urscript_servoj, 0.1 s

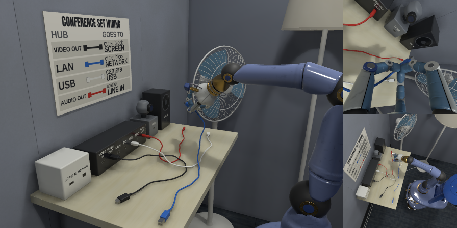R joints 5 -13 -8 106 -18 37 78, 511 -158 156, 71 -33 -63, -5 -90 42, 3, tips 0 -6 133, 7 5 129, -10 8 132. Torso joints 219. Base. Camera 156 792 441, 40 -87 -30, -91 -42 0
servoj([0.0812, -0.2316, -0.1441, 1.8557, -0.3212, 0.6525, 1.3698])
rq_move(250)
set_thumb([0.000, -0.006, 0.133])
set_index([0.007, 0.005, 0.129])
set_middle([-0.010, 0.008, 0.132])
set_torso([0.219])
set_base([0.000, 0.000, 0.0000])

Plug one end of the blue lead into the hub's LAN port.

servoj([-0.0208, -0.2356, -0.2165, 1.8613, -0.1777, 0.5953, 1.1528])
rq_move(255)
set_thumb([0.000, 0.001, 0.127])
set_index([0.003, 0.001, 0.126])
set_middle([-0.002, 0.001, 0.125])
